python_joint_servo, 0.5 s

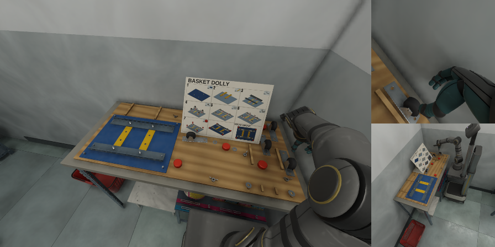R joints 46 9 29 107 -49 57 90, 435 -227 1010, 1 -4 -100, 13 -99 4, 43, tips 13 12 104, 20 67 105, 6 67 105. Torso joints 521. Base. Head 11 45. Camera 19 174 1496, 69 14 -71, 19 -98 0
arm.servo_j([0.796, 0.161, 0.506, 1.870, -0.855, 0.986, 1.572])
arm.gripper.move(0.043)
arm.move_thumb(0.013, 0.012, 0.104)
arm.move_index(0.020, 0.067, 0.105)
arm.move_middle(0.006, 0.067, 0.105)
torso.move(0.521)
base.move(0.000, 0.000, 0.000)
head.move(0.194, 0.786)

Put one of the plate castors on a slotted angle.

arm.servo_j([0.753, 0.249, 0.476, 1.909, -0.900, 1.020, 1.789])
arm.move_thumb(0.013, 0.011, 0.104)
